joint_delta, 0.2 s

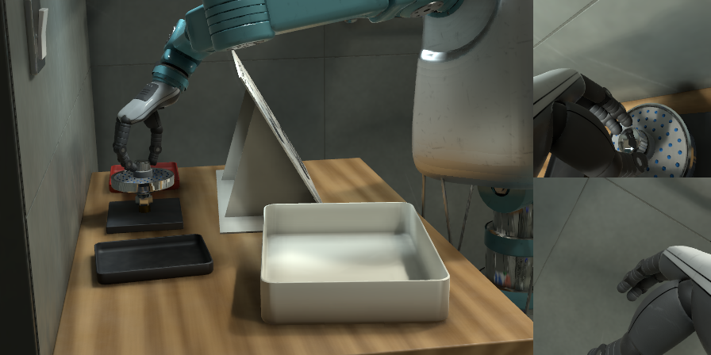R joints -15 28 -26 131 -45 -58 78, 401 -229 50, 54 1 -84, 78 -38 50, 70, tips 15 4 125, 21 89 125, 4 90 125. L joints 68 77 -77 101 49 -96 122, 413 543 109, 1 0 -100, 8 -100 0, 33, tips 15 -23 124, 21 -71 125, 4 -72 125. Torso joints 331. Base. Camera -837 1308 465, 74 -62 -26, -65 -76 -2

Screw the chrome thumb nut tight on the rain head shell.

R500500500500500501500499t500500499i500500500m500500500 L504416537371570373658491t500496500i500505500m500505500
